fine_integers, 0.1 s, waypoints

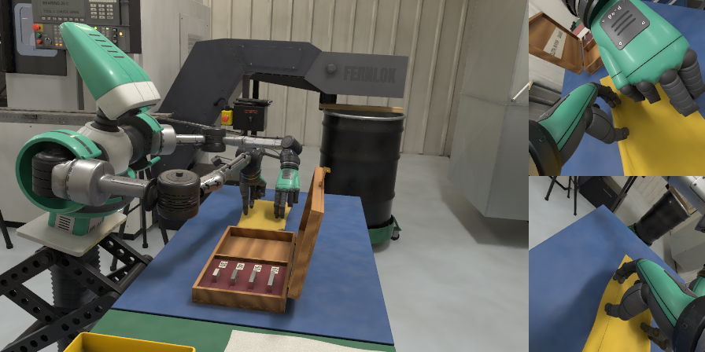R 463 193 869, 0 0 -100, -2 100 0, 50, tips 15 14 124, 23 80 126, 7 80 125, -10 40 66, -21 39 60. L 571 196 866, 0 0 -100, 0 100 0, 50, tips 15 -14 125, 24 -79 125, 6 -79 125, -10 -40 66, -21 -39 59. Base. Camera 675 -1104 1344, -12 96 -27, 99 14 5
46258,19320,86897,-248,31376,-60,5017,1519,1444,12428,2341,7955,12552,666,7966,12508,-957,3990,6579,-2135,3926,5984,57148,19556,86638,25,-31414,-4,4983,1504,-1425,12474,2383,-7902,12525,644,-7915,12496,-985,-4015,6619,-2140,-3873,5945,0,0,0

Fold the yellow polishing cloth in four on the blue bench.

46281,19327,86157,-239,31382,-51,5004,1527,1402,12424,2374,7955,12526,676,7995,12510,-961,3989,6585,-2119,3900,5948,57174,19601,85788,-160,-31429,27,5078,1517,-1416,12423,2438,-7911,12523,638,-7972,12577,-992,-4051,6606,-2078,-3859,5933,-12,72,8
